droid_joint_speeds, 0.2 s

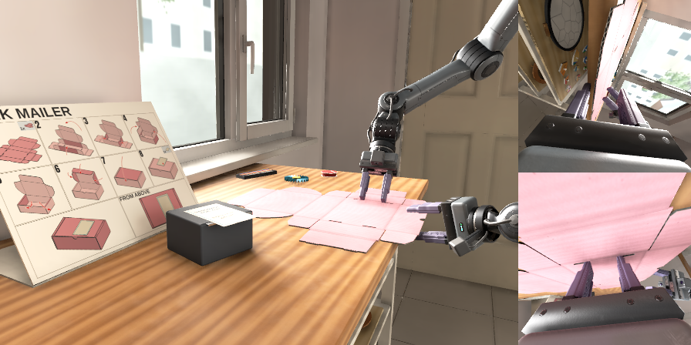R joints 27 31 -62 71 -49 -4 8, 396 -87 759, -3 61 -79, -100 -4 0, 44. L joints -22 19 -54 74 38 27 -64, 256 82 757, 89 -38 -24, 26 1 97, 50. Torso joints 624. Base. Camera 135 974 1034, 49 -85 -20, -87 -50 0

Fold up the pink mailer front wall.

[0.00, 0.00, 0.00, 0.00, 0.00, 0.00, 0.00, 0.61, 0.00, 0.00, 0.00, 0.00, 0.00, 0.00, 0.00, 0.90, 0.000, 0.000, 0.000, 0.00]
